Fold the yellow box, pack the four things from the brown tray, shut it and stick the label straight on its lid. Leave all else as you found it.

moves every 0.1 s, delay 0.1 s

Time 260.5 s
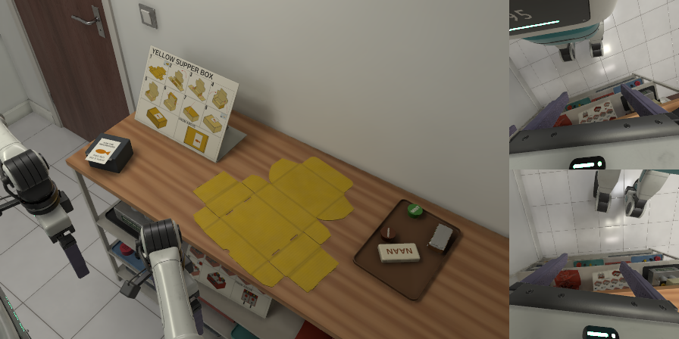C546 R458731366500600500435500576128e476676293 L396716392500600500435500576128e343661444

hold
R500497500 L500497500
R500491500e500491500 L500491500e500491500
R500485500e500483500 L500485500e500483500
R500484500e500483500 L500484500e500482500
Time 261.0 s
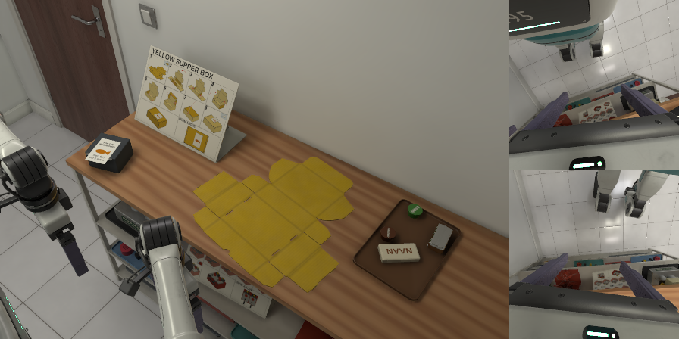C546 R458728366500600500435500576128e476674294 L396713392500600500435500576128e343659444

R500489500e500489500 L500489500e500489500
Le500496501
hold
hold
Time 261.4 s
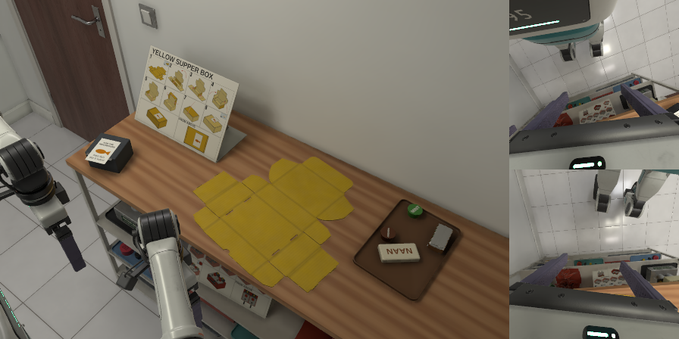C546 R458724366500600500435500576128e476669293 L396709392500600500435500576128e343654444

hold
hold
B501500494
B503500483
B505500469
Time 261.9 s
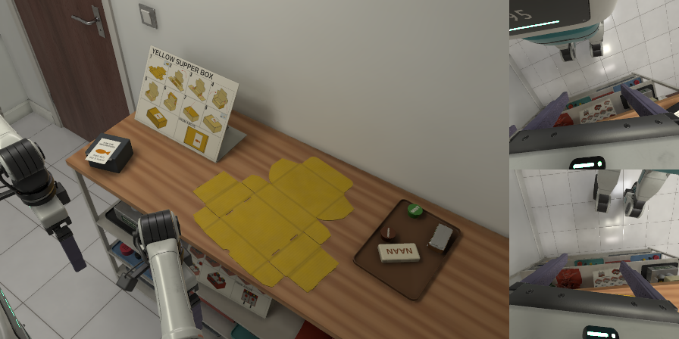C546 R459724364500600500436500577128e476669293 L397709392500600500436500577128e344654444

R501500499 B507500456
B509499446
L501500499 B510499438
B511499432
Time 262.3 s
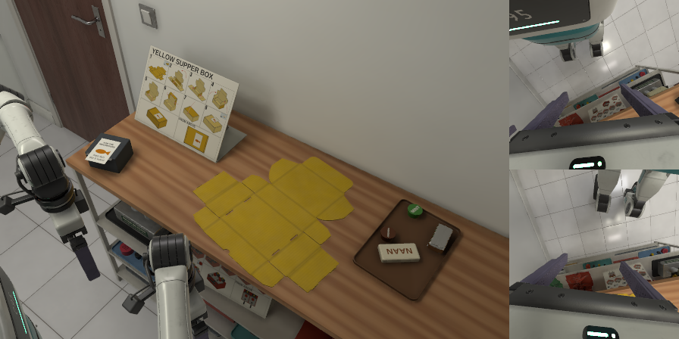C546 R466724351500600500448500585128e473669279 L409709387500600500448500585128e361654446

B512500428
B512500428
B511499432
R499500499 B510499438
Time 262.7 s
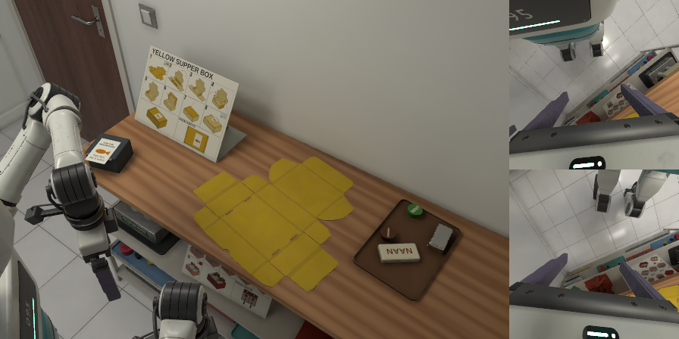C546 R473724329500600500468500595128e463669258 L425709376500600500468500595128e391654445

B509499446
R500500501 B507500456
B505500468
L499500501 B503500482
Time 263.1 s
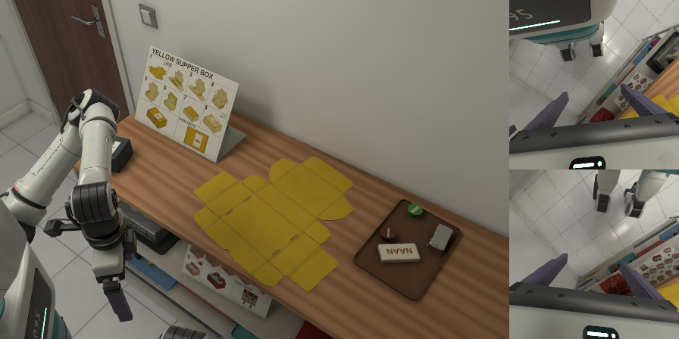C546 R474724312500600500483500599128e453669242 L434709367500600500483500599128e414654439

B502500495
R500500501 L500500501 B508500501
B519500502
B530500502
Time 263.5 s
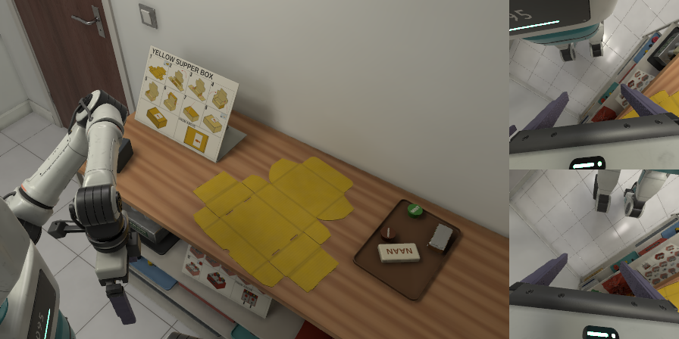C546 R476724311500600500485500599128e452669240 L437709366500600500485500599128e419654438

B540500502
B548500502
B555500503
B560500503
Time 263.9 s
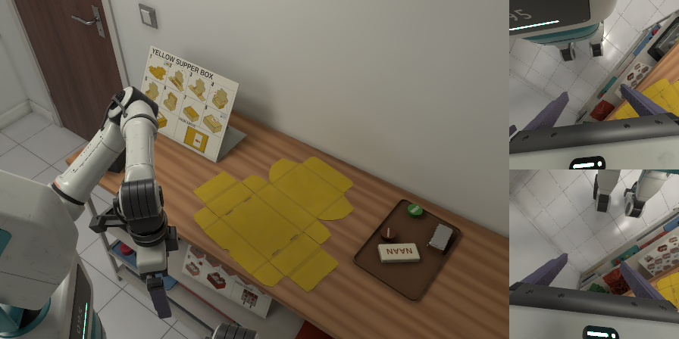C546 R495724315500600500484500599128e470669243 L456709370500600500484500599128e435654441

B563500503
B564500504
B564501504
B561501504
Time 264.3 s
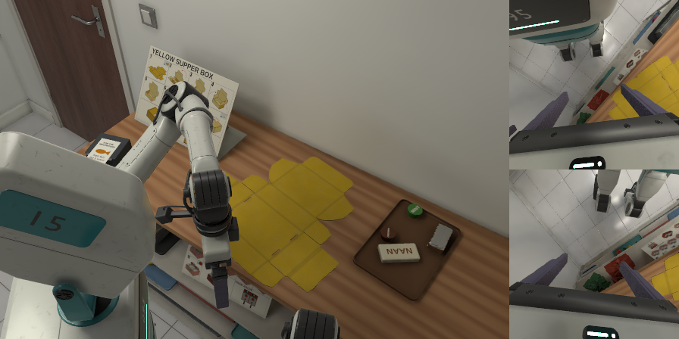C546 R524724321500600500483500599128e498669249 L484709375500600500483500599128e461654446

B556500503
B550500503
B543500502
B534500502
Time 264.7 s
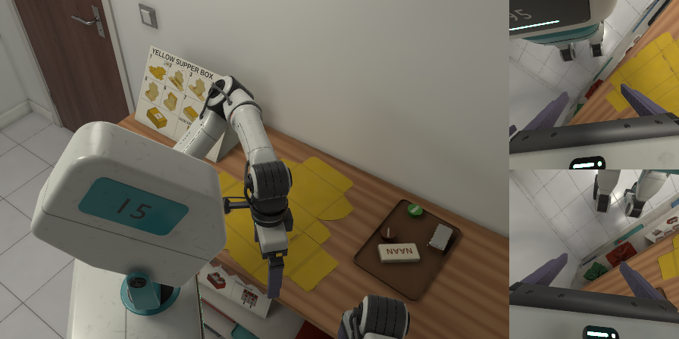C546 R548725326500600500482500598128e524669255 L508709380500600500482500598128e486654452

B523500501
B512500501
B503500502
B499500509
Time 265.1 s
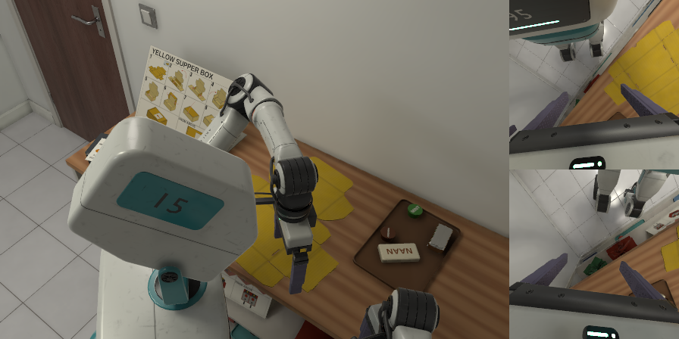C546 R557725328500600500481500598128e536669257 L516709382500600500482500598128e496654454

B499500520
R500500501 L500500501 B500500532
B501500543
R500500501 B501500552
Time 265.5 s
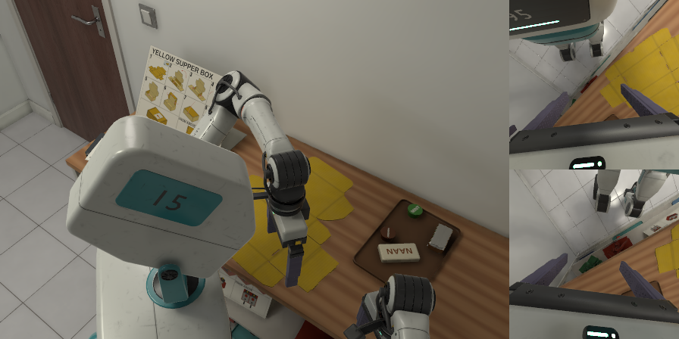C546 R558724336500600500474500597128e541669262 L513709387500600500474500597128e489654456

B501500559
R500500501 B500500565
B500500570
L499500500 B500500574
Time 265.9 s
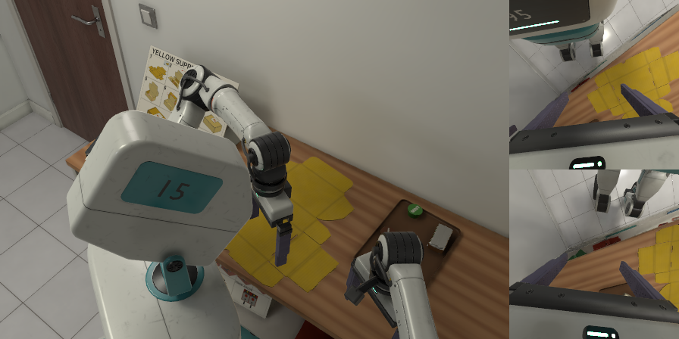C546 R558725358500600500456500590128e555669281 L504709399500600500456500590128e469654462

B500500576
B500500576
B500500574
B500500571
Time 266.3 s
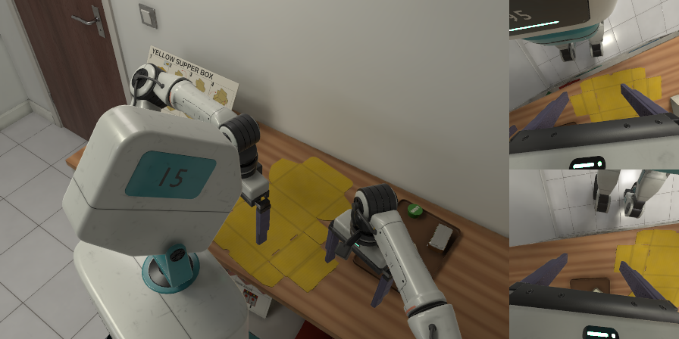C546 R552724383500600500436500577128e567669307 L491709411500600500437500577128e442654464

B500500566
B500500559
B500500551
B500500542
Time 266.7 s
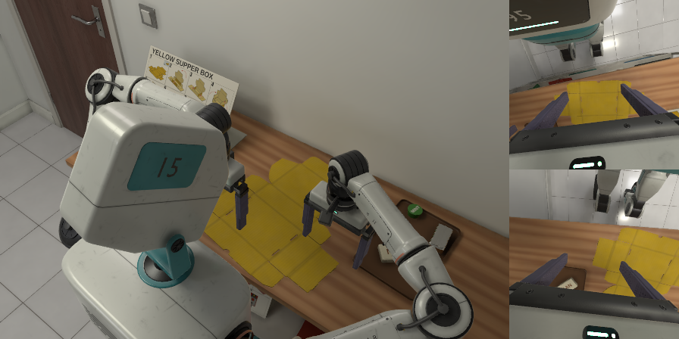C546 R543724403500600500422500563128e573669333 L477709418500600500423500563128e418654460

B500500532
R501500499 B500500521
L501500500 B500500510
R501500499
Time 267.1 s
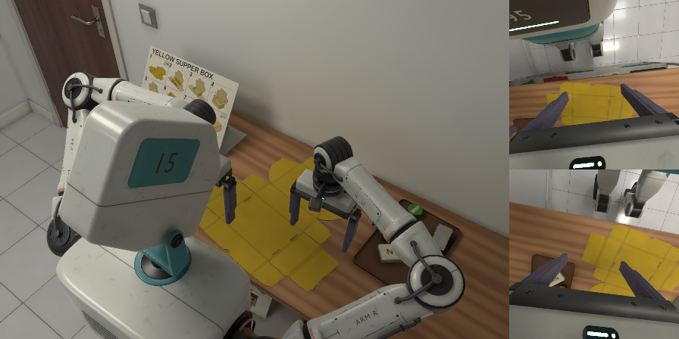C546 R538724411500600500417500556128e574669346 L471709420500600500417500556128e406654456

hold
hold
hold
R499503505500507501460 L502504508500496500460
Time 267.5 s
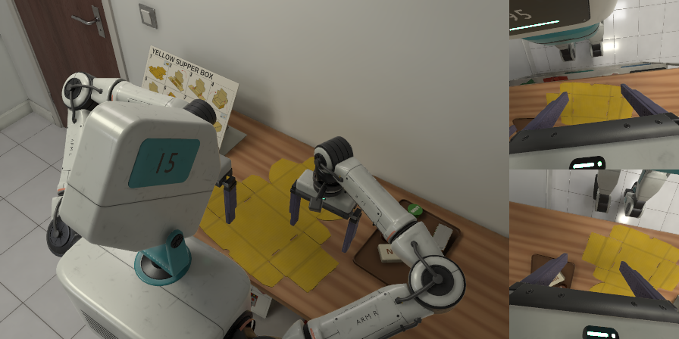C546 R538724411500600500417500556128e574669346 L471709420500600500417500556128e406654456

R499508511500515502460 L504509517500492500460
R498513519499523504460 L507516529500486500460
R496516525500530505460 L510521539500481500500
R496517527500533506460 L511524544500479500500e495513507
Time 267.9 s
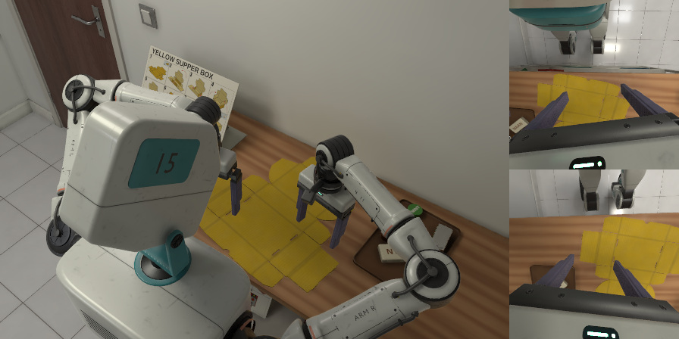C546 R537729417495600500436497576088e573670349 L473715430500600500409500542118e405657458

R497517528500534506460 L511525545501478500460e496511506
R497517528500534506460 L511524545501478499460e499512506
R496518528500534505460 L512524545501478499460e502512506
R496518528500534505460 L512524545501478500460e505512506
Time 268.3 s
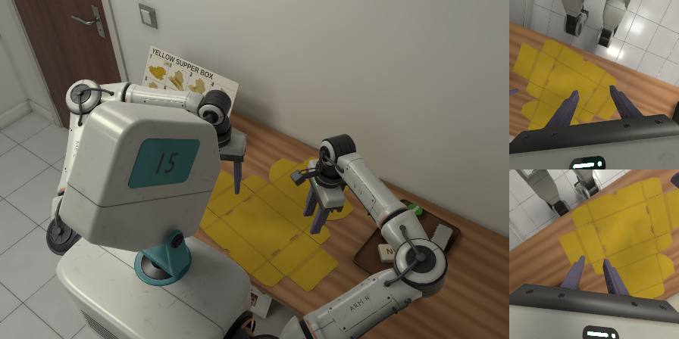C546 R536736430487599503483495598035e572673356 L478726450500600499400500509065e404663461

R498517528501534505476 L512524545501479500460e508512505
R498517528501534506500 L511524545501479500460e509513505
R497517528500534506500 L512524545501478499462e511512504
R497517528500534505500 L512524545501478499500
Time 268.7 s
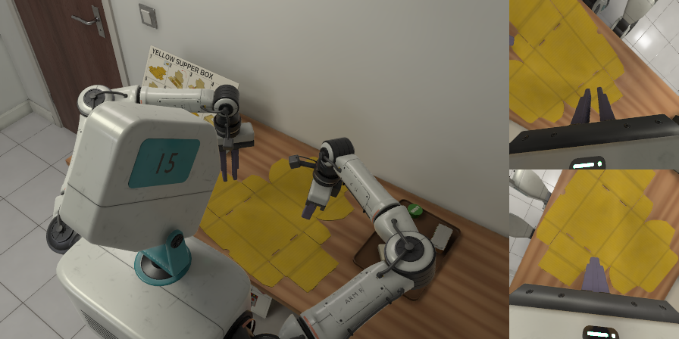C546 R534744442483598511536496593000e569676363 L483736470499600499403499475006e408669464

R498519525500533505500e494504511 L512523544501478499500
R499525519501524504500e496506509 L512524544501478500500
R500531513501514502500 L512525543501479500500
R500530507 L510529536501483499500
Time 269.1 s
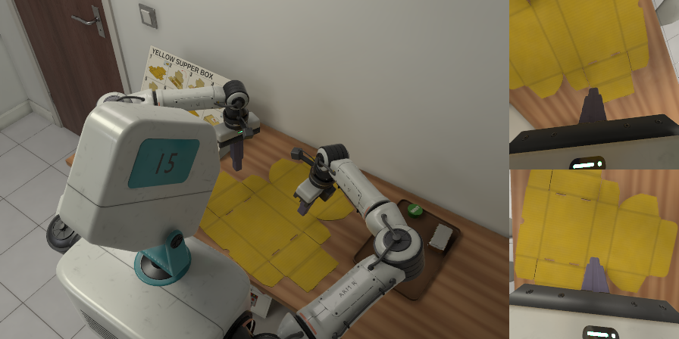C546 R533755452482597518571500570000e567679368 L487748490499600499417499444000e416675465

R500525502 L508533526501488499500
R500521500500500500500 L505532514501493499500
R500517499 L502528504
R500512499 L501522500
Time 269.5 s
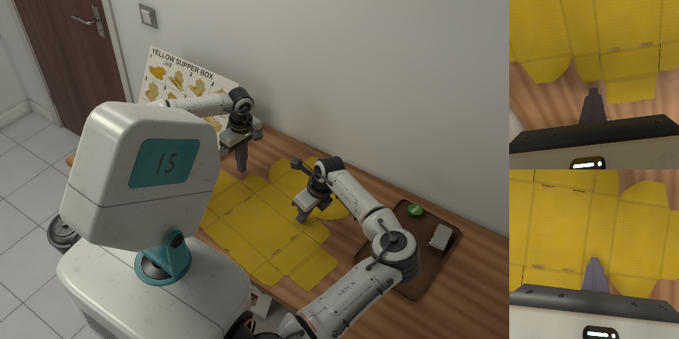C546 R533764453482597519573500568000e566684370 L490761499500600499427500431000e423684466

L501518501
L502510501
hold
hold
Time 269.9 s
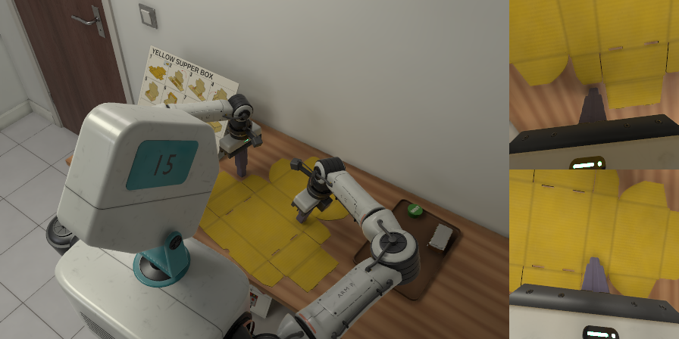C546 R533764453483597520573499568000e566684370 L490765499500600500427500431000e423687466

R499516500 L505508497
R499519500 L508507493
R499520500 L514507488
L517507483
L514506486
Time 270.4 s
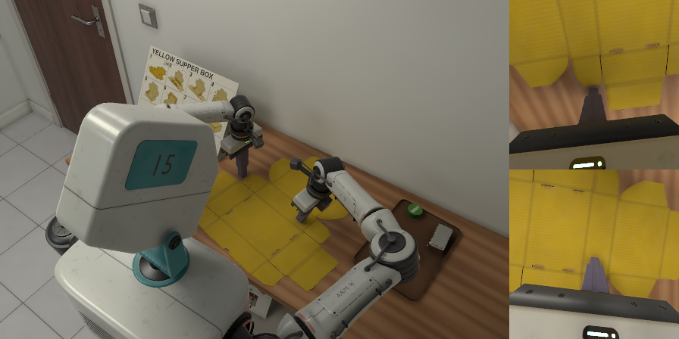C546 R533764454483597520573499568000e566684370 L491765498500600501427501431000e425687466

L511504489
L511502489
L511500489
L511497489
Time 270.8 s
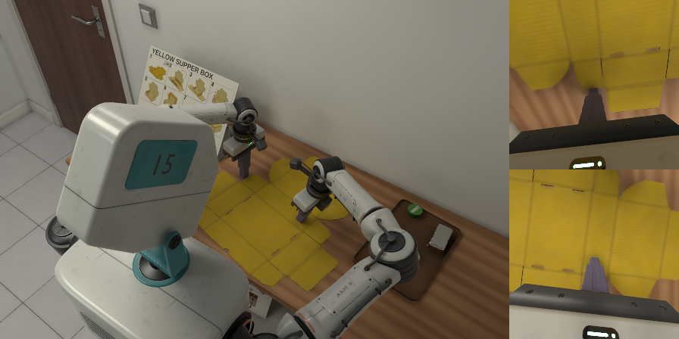C546 R533764454483597519573499568000e566684371 L492765497498600503428501431000e425686466

R498520500500500501500 L511493490
L511486490
L512480489
L513475489
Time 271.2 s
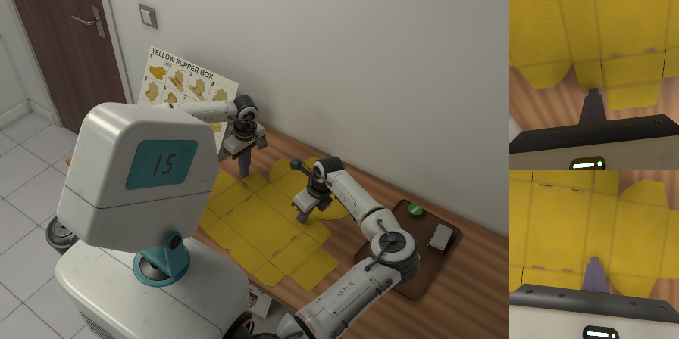C546 R533764454484597519574499568000e566684370 L493762496499600502428501431000e426685465

L512474489e508484495
R499520499 L518487483498500499500
L524504477496500497500
L526516474491500493500
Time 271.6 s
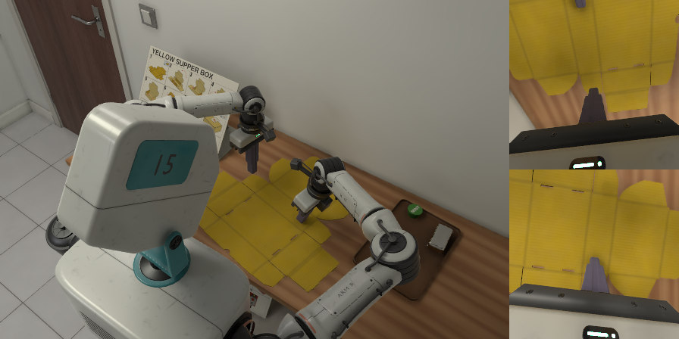C546 R533764454483597520574499568000e566684370 L499752489501600500427501432000e429679463

L525520475487500489500
L518519483488500490500
L511517490492500493500
L506516495496500496500
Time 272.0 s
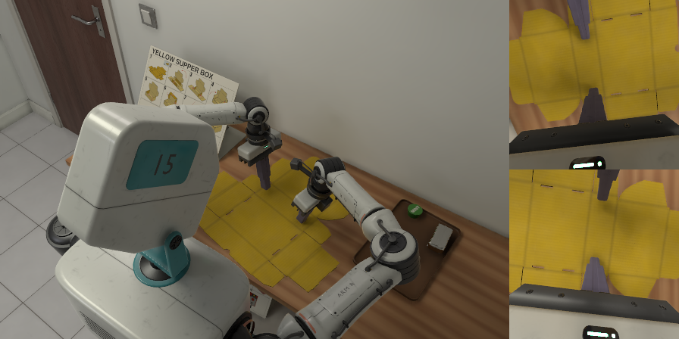C546 R533764454483597520574499568000e566684370 L509759478514598485427500432000e429687465

L503515499
L502510501
L501504502499500500500
hold
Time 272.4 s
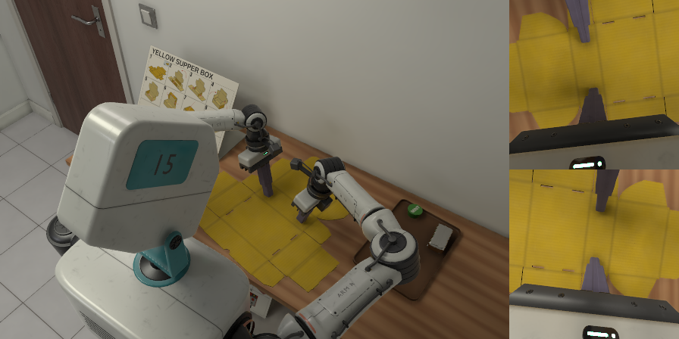C546 R533764454483597520574499568000e566684370 L511764477517597482427500432000e429690465

hold
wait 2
L501503502
L502504503
L502505503
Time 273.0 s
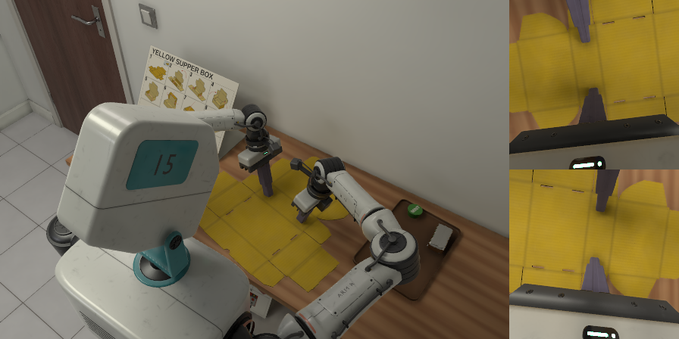C546 R533764454483597520574499568000e566684370 L511764477518597481427500432000e429690465

hold
hold
R498521500 L498495507501500501500
R498522500 L493487513503500502500
L482490524505500505500
